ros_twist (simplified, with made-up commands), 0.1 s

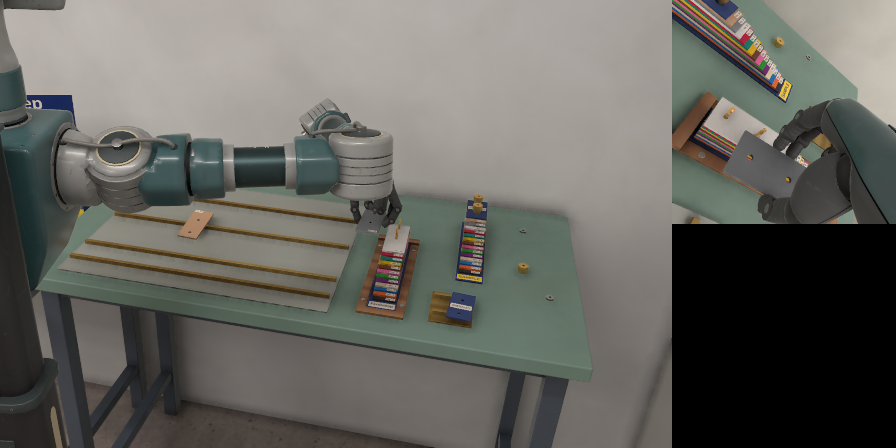R 400 -549 101, -3 -1 -100, -21 -98 2, 43, tips 15 17 125, 24 75 126, 6 75 125, -10 40 64, -22 39 58. Base. Camera -862 -474 768, 88 0 -48, 2 -100 4

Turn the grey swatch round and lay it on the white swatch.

twist: {linear: {x: 0.008, y: -0.002, z: -0.005}, angular: {x: 0.00, y: 0.00, z: 0.00}}
gripper: {position: 0.041}
thumb: {thumb_x: 0.000, thumb_y: 0.000, thumb_z: 0.000}
index: {index_x: 0.000, index_y: 0.000, index_z: 0.000}
middle: {middle_x: 0.000, middle_y: 0.000, middle_z: 0.000}
ring: {ring_x: 0.000, ring_y: 0.000, ring_z: 0.000}
little: {little_x: 0.000, little_y: 0.000, little_z: 0.000}
cmd_vel: {linear: {x: 0.000, y: 0.000}, angular: {z: 0.00}}
